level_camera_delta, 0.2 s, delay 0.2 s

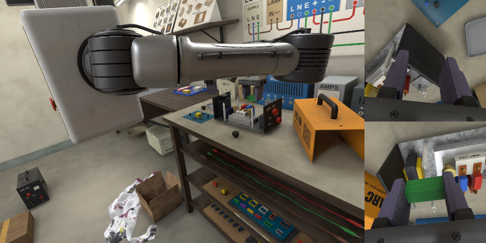R 251 242 765, -1 100 -1, -60 0 80, 43. L 115 243 966, 1 100 0, 31 -1 95, 42. Base. Camera 395, -6 37 93, 99 16 0

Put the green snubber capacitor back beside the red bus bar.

R523524606501500499490 L431570548500558501500 B500500500
